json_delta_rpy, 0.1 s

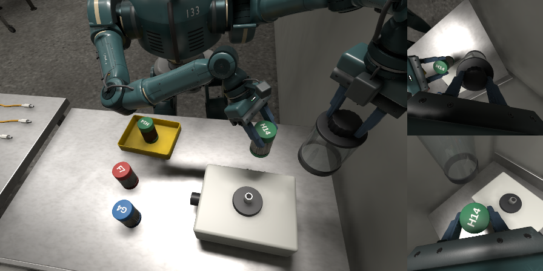R 457 238 240, 41 50 -76, 76 -64 -1, 55. L 532 347 382, -1 0 -100, 83 56 -1, 48. Base. Camera 788 102 711, -58 -4 -81, 1 100 -6

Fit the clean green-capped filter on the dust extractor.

{"right": {"position": {"x": 21.0, "y": -7.1, "z": 1.4}, "rotation": {"roll": -0.1, "pitch": -0.3, "yaw": -2.0}, "grip": 0.46}, "left": {"grip": 0.35}}
